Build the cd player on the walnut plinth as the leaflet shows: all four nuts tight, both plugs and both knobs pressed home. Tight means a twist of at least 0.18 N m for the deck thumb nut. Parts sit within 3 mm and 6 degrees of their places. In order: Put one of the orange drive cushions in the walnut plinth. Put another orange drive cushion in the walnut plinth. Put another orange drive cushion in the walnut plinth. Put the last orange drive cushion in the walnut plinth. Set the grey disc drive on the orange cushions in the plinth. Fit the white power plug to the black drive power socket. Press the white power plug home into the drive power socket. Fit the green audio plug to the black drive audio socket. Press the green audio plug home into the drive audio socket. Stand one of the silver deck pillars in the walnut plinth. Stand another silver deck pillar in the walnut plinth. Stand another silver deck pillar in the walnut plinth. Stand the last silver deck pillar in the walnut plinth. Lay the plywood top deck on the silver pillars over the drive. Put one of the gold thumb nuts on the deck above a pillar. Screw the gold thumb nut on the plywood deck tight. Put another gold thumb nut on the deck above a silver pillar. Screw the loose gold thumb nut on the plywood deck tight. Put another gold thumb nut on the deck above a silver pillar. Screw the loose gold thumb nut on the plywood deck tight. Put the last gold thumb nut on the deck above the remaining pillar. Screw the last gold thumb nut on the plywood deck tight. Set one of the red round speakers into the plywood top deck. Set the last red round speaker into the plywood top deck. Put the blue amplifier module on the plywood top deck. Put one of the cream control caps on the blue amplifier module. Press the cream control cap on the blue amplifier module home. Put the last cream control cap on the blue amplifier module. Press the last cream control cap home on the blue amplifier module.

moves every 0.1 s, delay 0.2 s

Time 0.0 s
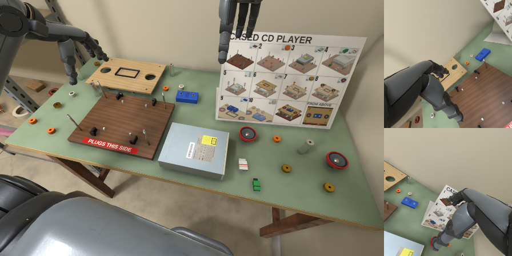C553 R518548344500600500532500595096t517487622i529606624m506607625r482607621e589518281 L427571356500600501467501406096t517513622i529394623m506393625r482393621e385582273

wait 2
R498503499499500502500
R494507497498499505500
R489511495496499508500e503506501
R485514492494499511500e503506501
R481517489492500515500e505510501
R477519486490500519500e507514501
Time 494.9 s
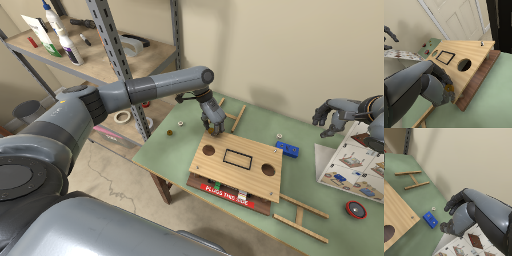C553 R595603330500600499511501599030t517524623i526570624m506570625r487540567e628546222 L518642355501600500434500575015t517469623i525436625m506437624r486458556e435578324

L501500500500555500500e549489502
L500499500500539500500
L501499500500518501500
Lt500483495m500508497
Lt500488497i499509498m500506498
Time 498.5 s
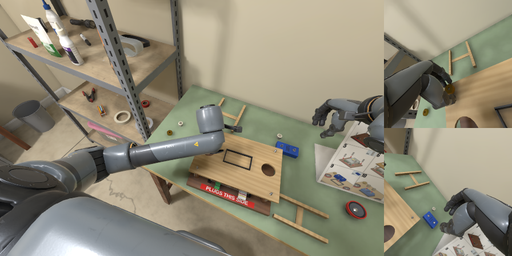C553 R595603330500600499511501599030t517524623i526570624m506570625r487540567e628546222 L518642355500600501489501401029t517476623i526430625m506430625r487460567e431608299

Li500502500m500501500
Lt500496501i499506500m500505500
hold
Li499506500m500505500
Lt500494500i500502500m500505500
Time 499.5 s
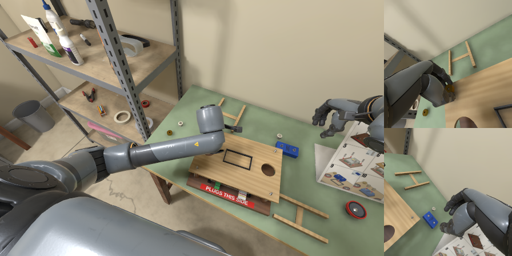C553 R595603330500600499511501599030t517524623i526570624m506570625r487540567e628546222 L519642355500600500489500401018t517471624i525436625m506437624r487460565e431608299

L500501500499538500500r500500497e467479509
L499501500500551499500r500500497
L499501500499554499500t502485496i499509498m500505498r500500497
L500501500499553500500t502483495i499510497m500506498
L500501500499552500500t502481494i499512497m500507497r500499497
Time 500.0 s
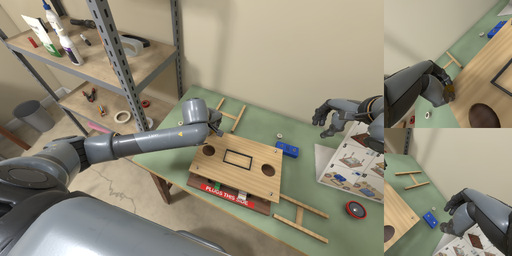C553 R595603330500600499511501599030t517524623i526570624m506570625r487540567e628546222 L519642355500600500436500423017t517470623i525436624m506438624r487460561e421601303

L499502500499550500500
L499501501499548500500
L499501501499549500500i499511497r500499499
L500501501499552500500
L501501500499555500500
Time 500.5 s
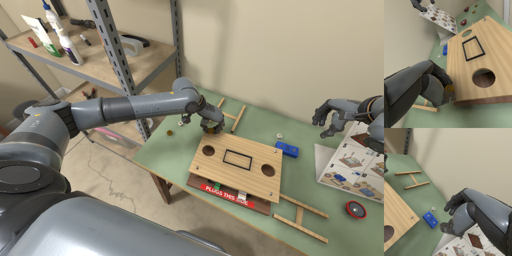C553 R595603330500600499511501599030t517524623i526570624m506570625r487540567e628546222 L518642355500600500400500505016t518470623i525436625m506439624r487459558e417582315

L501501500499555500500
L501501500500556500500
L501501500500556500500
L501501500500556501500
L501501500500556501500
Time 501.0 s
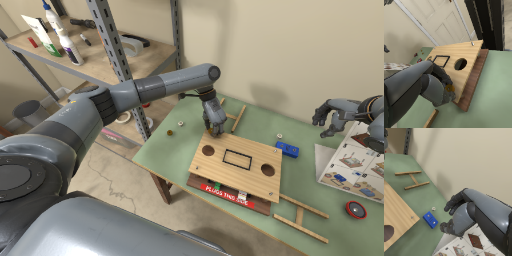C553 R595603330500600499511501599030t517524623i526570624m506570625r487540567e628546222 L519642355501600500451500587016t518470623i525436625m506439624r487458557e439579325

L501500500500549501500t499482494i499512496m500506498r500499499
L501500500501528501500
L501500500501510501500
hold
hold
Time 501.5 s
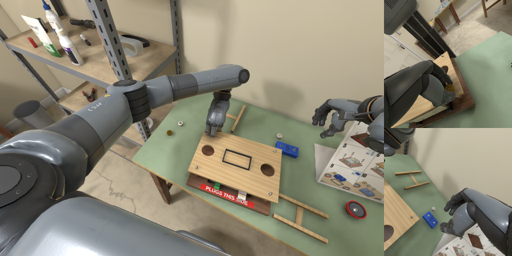C553 R595603330500600499511501599030t517524623i526570624m506570625r487540567e627546222 L519642355501600499524500597016t518470623i525435625m506439624r486457556e461576327

L500499500t500488497i499508498m500504498
Lt500497500i500502500m500501500
Lt500501500i500499500m500499500
L499498500500496500500t500501500i500499500m500499500e497496502
L499497500500477500500t500502500i500498500m500498500e482499503
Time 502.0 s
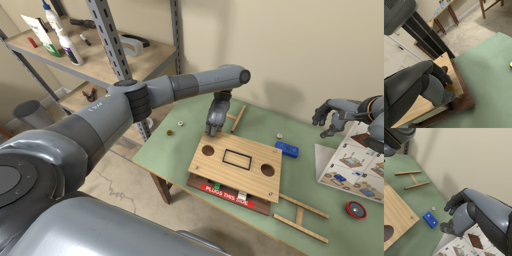C553 R595603330500600499511501599030t517524623i526570624m506570625r487540567e628546222 L519642355500600500525500597018t518471624i525435625m506438624r486457556e461576326

L499497500501457500500t500502500i500498500m500498500
L498498500500447500500t501504500i500496500m500496500
L498499499500445500500
L498500499500445500500t500502500m500496500r500501503e445507490
L499500499500444500500r500501505
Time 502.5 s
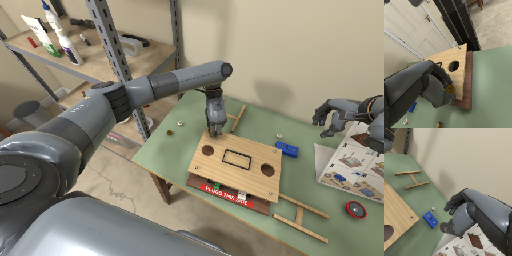C553 R595603330500600499511501599030t517524623i526570624m506570625r487540567e628546222 L518641355500600500463500593025t518475624i525431625m506434624r486457556e448577326

L500500499500445500500t499500500i500500499r500501505
L500500499500445500500r500501505
L499500499500448499500r500501505e464505480
L500500499501451499500r500501505e473517476
L501500499501451499500
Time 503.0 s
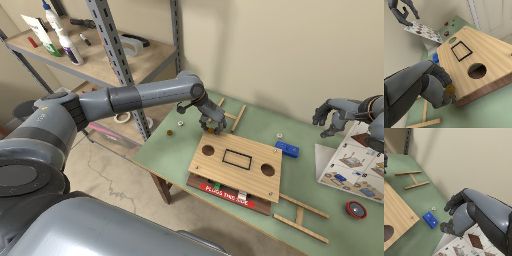C553 R595603330500600499511501599030t517524623i526570624m506570625r487540567e628546222 L518641355498600500401498517029t517476624i526430624m506431624r487459562e422579319

L501500499501450499500
L502500499501449500500
L502501499501446500500
L501502499501444500500
L501503500501445500500i500501500
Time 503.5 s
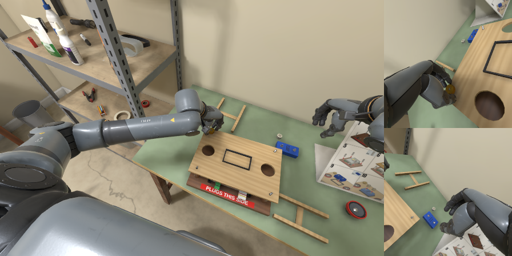C553 R595603330500600499511501599030t517524623i526570624m506570625r487540567e628546222 L519641355499600499427499432029t517476624i526430624m506431624r487459566e415592307

L501503500501457501500
L500502499501478501500
hold
hold
hold
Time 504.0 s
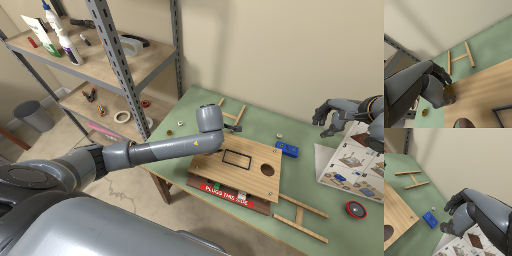C553 R595603330500600499511501599030t517524623i526570624m506570625r487540567e627546222 L519642355501600500489500401028t517476624i526431624m506431624r487459566e430607300

hold
Lt499497500i500502500m500503500
Lt500495500i500504500m500505500
Lt500495500
Lt500495500i500504500m500505500
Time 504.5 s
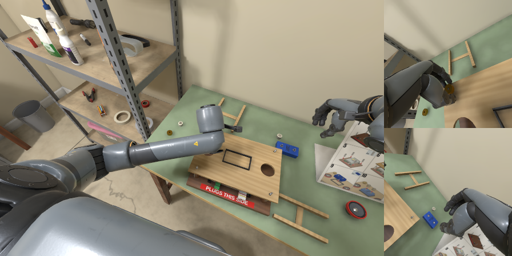C553 R595603330500600499511501599030t517524623i526570624m506570625r487540567e628546222 L519642355500600500489500401026t517475624i525432624m506432624r487459566e430607300

Lt500498500i500499500m500502500
Lt501491497i500504499m500504498r500500499
Lt502481494i499508498m500508497r500500497
Li499509498m500508497
L500500500500503500500m500508497r500500497
L499501501500521500500i499509498r500500497
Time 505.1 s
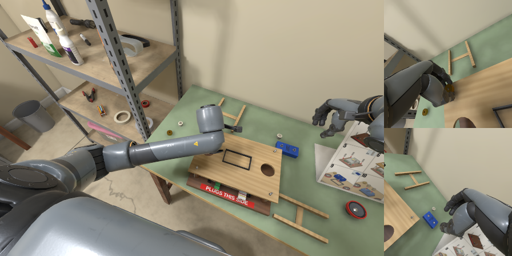C553 R595603330500600499511501599030t517524623i526570624m506570625r487540567e628546222 L519642355500600500489500401017t517470623i525435624m506437624r487459565e431607300

L499501501500541500500
L499501501500551500500t502482494i499509497m500508497r500500497
L499501501499553499500t501479493i499510497r500500497
L499501501499552499500t501477492i499512496m500510496
L499501501499551500500t501476491r500499497
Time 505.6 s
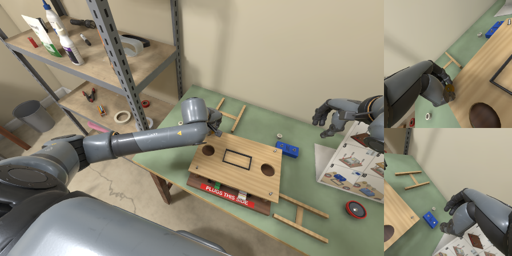C553 R595603330500600499511501599030t517524623i526570624m506570625r487540567e628546222 L519642355499600501434500425016t518469623i525435624m506438624r487459561e420600303

L499501501499550500500
L499502501499549500500
L499501501499549500500
L500501501499551499500i499513496r500499499
L500501501499552499500
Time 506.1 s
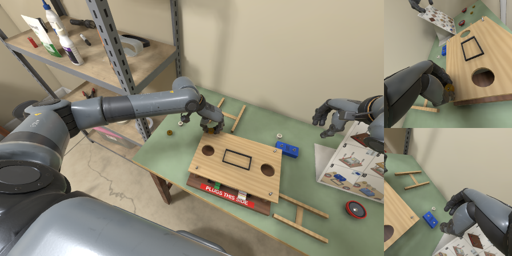C553 R595603330500600499511501599030t517524623i526570624m506570625r487540567e628546222 L518642355499600501400499508016t518469623i525435624m506438624r487458557e417581316

L500501500499553500500
L501501500500553500500
L501500500500552500500
L500500499499535500500
L500500499499514501500
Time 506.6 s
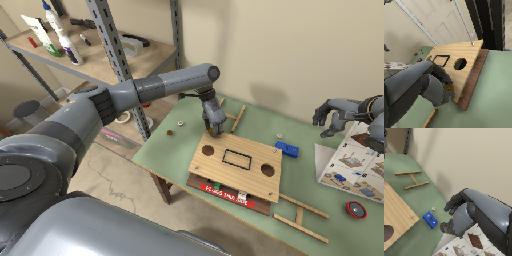C553 R595603330500600499511501599030t517524623i526570624m506570625r487540567e628546222 L518642356501600501449500586015t518468623i525435624m506437624r486457556e438579325

L500500499
hold
Lt501481494i499511497m500510496
Lt500492498i500505499m500504499
L499499499t500501500i500499500m500499500
L499499499
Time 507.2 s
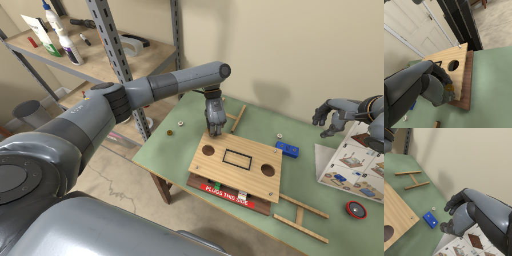C553 R595603330500600499511501599030t517524623i526570624m506570625r487540567e628546222 L518642356500600500469500595016t517468623i525435624m506437624r486457556e448578326

L499499499500499500500t500501500i500498500m500498500
L499498499500483500500t500501500i500498500m500498500e482499499
L499496500501463500500t500503500i500496500m500496500
L499497499501451500500t501503499i500498500
L499498499500448499500i500499500
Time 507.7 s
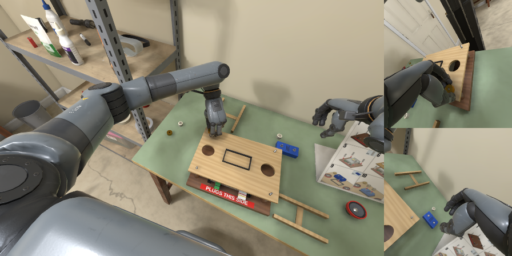C553 R595603330500600499511501599030t517524623i526570624m506570625r487540567e627546222 L518642355499600500460500592021t517472624i525433625m506435625r486457556e444578326

L499499499500448499500t500502500m500498500r500501504
L500500500500448500500r500502506
L501500499500449500500r500502506e467506480
L502499499501452499500r500501505e477518477
L502499499501452499500r500500504
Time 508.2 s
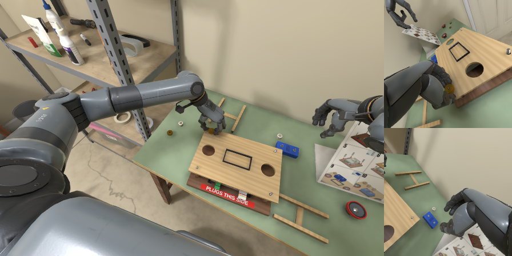C553 R595603330500600499511501599030t517524623i526570624m506570625r487540567e628546222 L518641355499600500402499522028t518475623i526431625m506431625r487459559e421579318

L502499499501451499500r500500503
L501499499501450500500r500500502
L501500500501449500500
L502501500502448500500r500500501
L501503500502447500500
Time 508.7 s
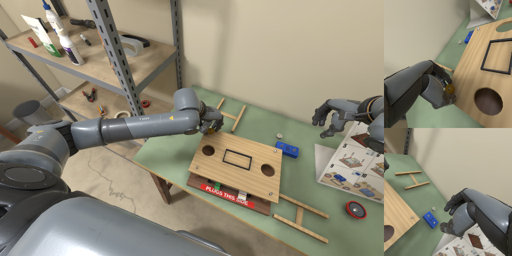C553 R595603330500600499511501599030t517524623i526570624m506570625r487540567e628546222 L518641354499600499422499437028t517476623i526431625m506431625r487460566e416593307

L501503500501459500500
L501501500501480501500
hold
L499500500500499500500
hold
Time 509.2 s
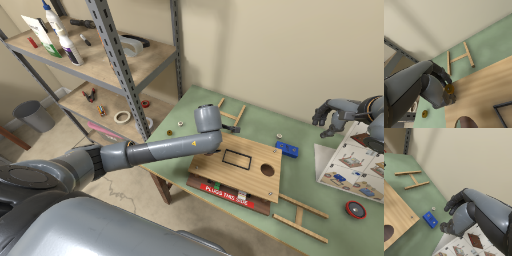C553 R595603330500600499511501599030t517524623i526570624m506570625r487540567e627547222 L518642355500600500486500401028t517476623i526431625m506431625r487460566e429607300

Lt499500500
Lt499496500i500504500m500505500
hold
Lt500496500i500505500m500505500
Lt500496500i500505500m500505500
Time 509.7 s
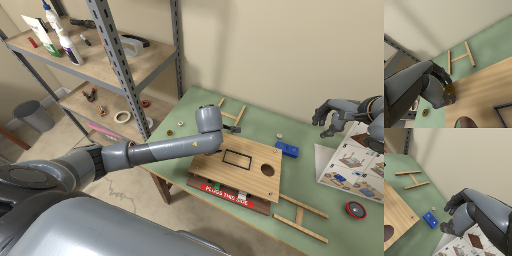C553 R595603330500600499511501599030t517524623i526570624m506570625r487540567e628546222 L518642355500600500487500401027t517475623i526431625m506431625r487460566e430607300

Lt500496500i500499500
Lt501496499i500502499m500502499
Lt502486496i499507498m500506497r500500498
Lt503479493i499512497m500510495r500500497
L500501500500511500500t502484495i499509497m500508496
L500501501500531500500t502483495i499510497m500509496r500500497
L500501500499545500500t502481494i499511497m500509497r500500497e466474511
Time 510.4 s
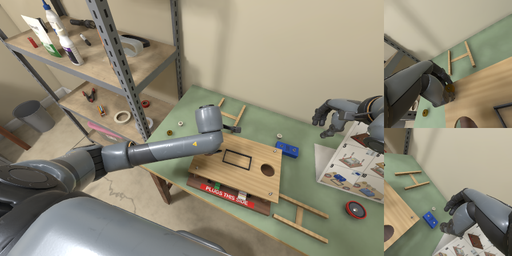C553 R595603330500600499511501599030t517524623i526570624m506570625r487540567e628546222 L518642355500600500487500401017t517470623i525435625m506437624r487460565e430607300

L500501500499550500500t501479493i499512497m500510496
L501501500499550499500t502477492i499514496m500511496r500500497
L501501499499550499500t502476491
L500501499500550500500i499514496r500499497
R501500499 L500502499500549500500t502478492i499513496m500509496
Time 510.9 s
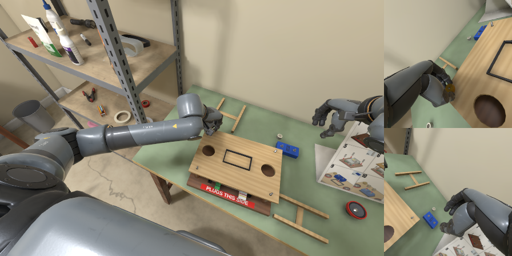C553 R595603330500600499511501599030t517524623i526570624m506570625r487540567e628546222 L519642355500600500422500438015t517470623i525436625m506439624r487460561e416594306

L499502498499548500500t502480493m500508496r500499498
L499501498499549500500t502477492i499514495m500508496r500499498
R500500501 L499501497499541500500t502476491i499516495m500509496
L499501497499522500500r500499499
L499500497499507501500t501476491
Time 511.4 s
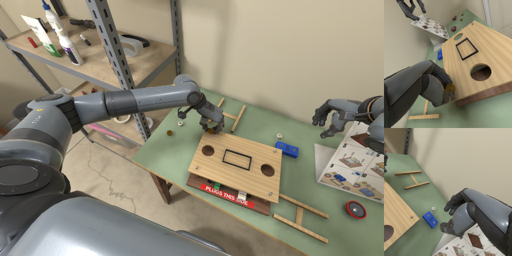C553 R595603330500600499511501599030t517524623i526570624m506570625r487540567e628546222 L518642356500600501403500523015t518469623i525435625m506440624r487458557e420579318

Lm500507497
hold
Lt500487496i499509497m500504498
Lt500499500i500501500m500501500
Lt500501500i500499500m500499500
Lt500502500i500499500m500499500
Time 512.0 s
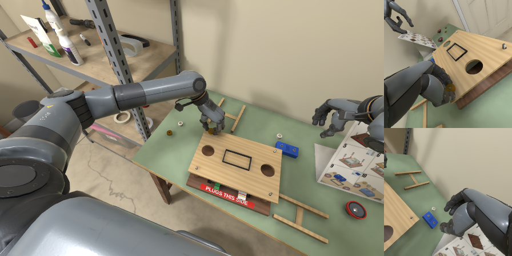C553 R595603330500600499511501599030t517524623i526570624m506570625r487540567e627547222 L518642356501600500409501541015t518469623i525434625m506441624r486457556e424579320

Lt500502500i500498500m500498500
Lt500502500i500498500m500498500
L499501498t499505500i500495500m500492500r500501503
Lt499504500m500491499r500502506
Li500496499m500491499r500503507
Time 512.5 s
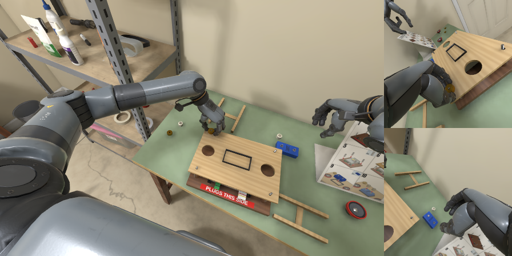C553 R595603330500600499511501599030t517524623i526570624m506570625r487540567e628547222 L518642355500600500409500541021t518472623i525431625m506437625r486457556e425579320

Lm500497500r500501506
R500500499 Lm500501500r500500505
L501500500m500500501
Lt500494499i500501500m500501500
Lt501481496i499508499m500507498r500500499
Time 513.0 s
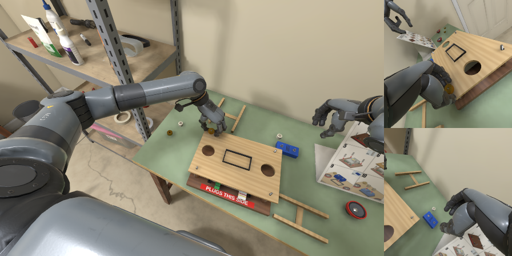C553 R595603330500600499511501599030t517524623i526570624m506570625r487540567e628546222 L518642355500600500409500541031t517476623i526427624m506429624r487460565e425579320

Lt503469489i499514497m500513495r500500497
Lt503469487i499516496m500515494
Lt503473489i499513497m500511496r500500497
L502499499500509500500m500511496r500500497
L503499499500527500500
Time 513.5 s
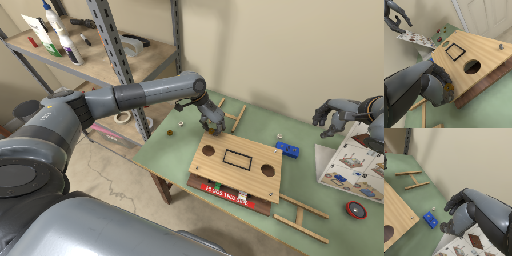C553 R595603330500600499511501599030t517524623i526570624m506570625r487540567e628546221 L518642355500600500409500541015t517466622i525433623m506435622r487460563e425579320

L503500499500541500500m500511496r500500497
L503500498499547499500
L502500497499539500500t499474488r500499497
R500499499 L500499497500521500500
hold
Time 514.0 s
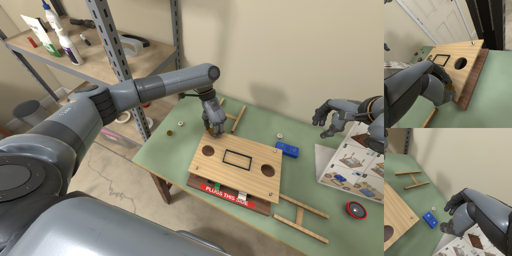C553 R595603330500600499511501599030t517524623i526570624m506570625r487540567e628546221 L518642356500600500447500585014t522466622i525433624m506437622r487460559e439579324

Lt495474489i499513496m500508497r500499498
hold
R500500500 Lt497485495i500507498m500506498r500499500
L502500498t502499499i500499500m500502499r500501501
Lt502501499i500498500m500501499
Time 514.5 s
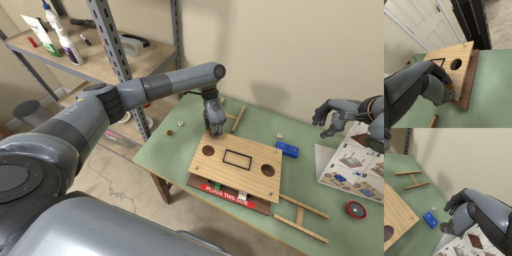C553 R595603330500600499511501599030t517524623i526570624m506570625r487540567e628546222 L518642356500600500456500590014t521466622i525435624m506435623r487458556e444578326

Lt502501499i500497500m500499499
Lt500501500i500497500m500498500
Li500497500m500498500
hold
Lm500501500
Li500502500m500501500
Li500503500
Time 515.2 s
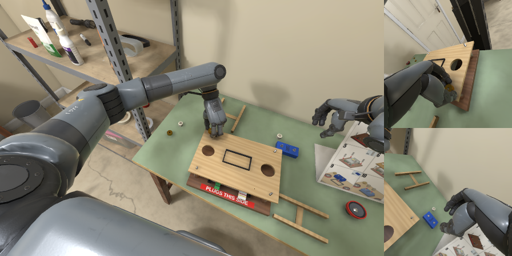C553 R595603330500600499511501599030t517524623i526570624m506570625r487540567e628547222 L518642355500600500457500590022t523470622i526430624m506433623r487459558e444578326

hold
Lt494504501i500501501m500502502r500501509
Li499506501
Li500503501
Li500505500m500504500
R500500500 Lt499495499i500502499m500502499
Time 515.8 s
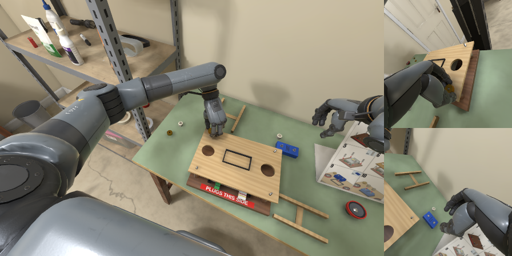C553 R595603330500600499511501599030t517524623i526570624m506570625r487540567e628547222 L518642355500600500457500590021t519473623i525435625m506436625r487460565e444578326

Lt501482495i499508497m500508496r500500498
Lt502471490i499514495m500512494r500500497
Lt503469488i499516494m500515493
L500500500500509500500i499517494r500500497
L501500500500527500500t504470488m500515493r500500497
L501500500500541500500
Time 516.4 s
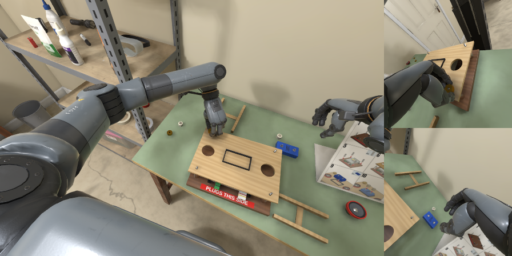C553 R595603330500600499511501599030t517524623i526570624m506570625r487540567e628547222 L518642355500600500458500591016t517470623i525437624m506438624r487460564e444578326

L500500500500546500500m500512494r500500497e540490502
L499500500500538500500
L499500500500520500500t500471488i498519493m500509496r500499497
hold
hold
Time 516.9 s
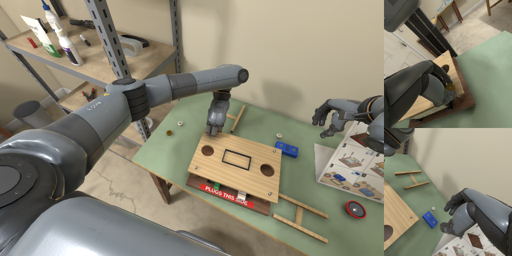C553 R595604330500600499511501599030t517524623i526570624m506570625r487540567e627547222 L519642355500600499523500597013t523469623i525435625m506443622r487460560e460575327

Lt496472488i498520493m500508496r500499498
Lt497484495i499511497m500504498r500499499
L498499500t500498500i500501500m500501500r500500501
Lt500501500i500499500m500499500r500501501
Lt500501500i500499500m500498500
L497492501t499502500i500498500m500497500e496493503
L498477501501497500500t499502500i500498500m500497500e491482508
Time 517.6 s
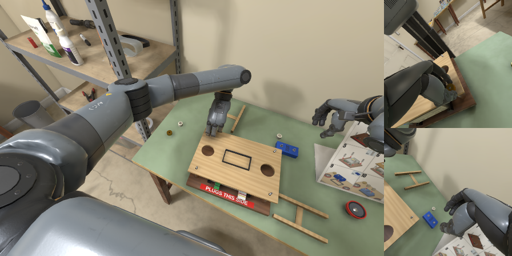C553 R595603330500600499511501599030t517524623i526570624m506570625r487540567e627547222 L519642355500600500525500597016t524471623i525433625m506442623r487459558e462575327

L501472501501492500500t497508500i501493500m500489500r500500503e490482508
L505482501500486500500t496509500i501493499m500486500r500501506
L507493501499482500500t496507501m500488501
R501500500 L509498502499481500500t496504500i500498500r500500505
L509500503500480500500r500500503
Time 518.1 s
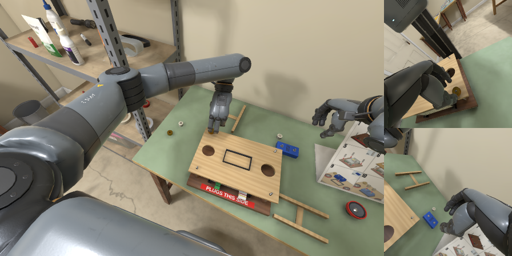C553 R595603330500600499511501599030t517524623i526570624m506570625r487540567e628547222 L520633356500600500511500599034t520479623i526427625m506429624r487460562e459569329

R500500499 L509501503500480500500r500500503
L508502504500481500500
L508503504500481500500
L509503505501481499500
L509503506501481499500
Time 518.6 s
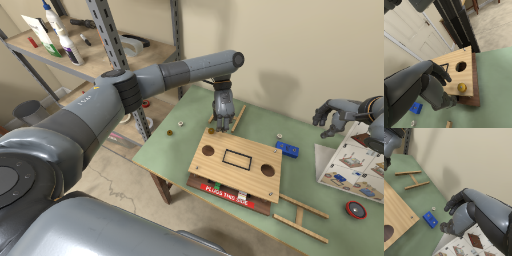C553 R596603330500600499511501599030t517524623i526570624m506570625r487540567e628546222 L525634358499600499474500597039t517481623i526426625m506425624r487460567e456571329

L509504506500481500500
R499500501 L509504506500481500500
L510504507500481500500
L510504508500481500500
L511505508500481500500
